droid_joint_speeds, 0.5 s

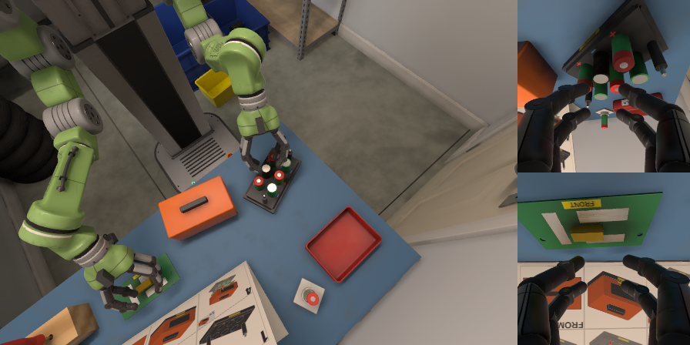R joints 16 -19 66 66 35 -90 -75, 609 -311 62, 61 -3 -79, 5 100 0, 46, tips 18 -30 146, 18 31 147, -18 31 147, -18 -31 146. L joints -7 -22 62 88 150 115 40, 548 104 110, 53 -21 -82, 38 93 1, 34, tips 18 25 147, 18 -25 147, -18 -25 146, -18 25 146. Torso joints 657. Base. Camera 754 -31 675, -32 17 -93, 61 79 -7

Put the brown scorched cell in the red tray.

[-0.64, 0.13, -0.03, 0.10, -0.85, 0.36, 0.73, 0.70, 0.000, 0.003, 0.001, 0.000, -0.002, 0.001, 0.000, -0.001, 0.000, 0.000, 0.003, 0.002, -0.02, 0.05, -0.15, -0.04, 0.11, -0.21, 0.11, 0.86, 0.000, -0.010, -0.001, 0.000, 0.016, -0.004, 0.000, 0.014, -0.002, 0.000, -0.012, -0.003, 0.000, 0.000, 0.000, 0.000]
